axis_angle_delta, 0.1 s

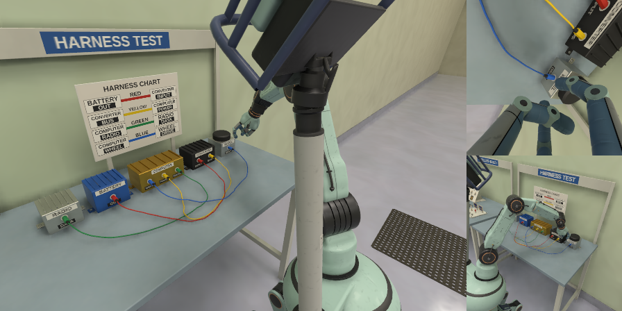R 531 -247 155, 47 0 -88, 88 1 47, 38, tips 0 29 102, 23 13 147, -22 13 147. Base. Camera -214 593 638, 61 -64 -46, -72 -70 2

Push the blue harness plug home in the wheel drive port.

position: -0.5 0.0 0.4; rotation: 0.37 0.87 0.32 0.1; gripper: 3.6; thumb: 0.0 -0.6 1.0; index: -0.1 0.0 0.0; middle: 0.1 -0.1 0.0
base: 0.0 0.0 0.0
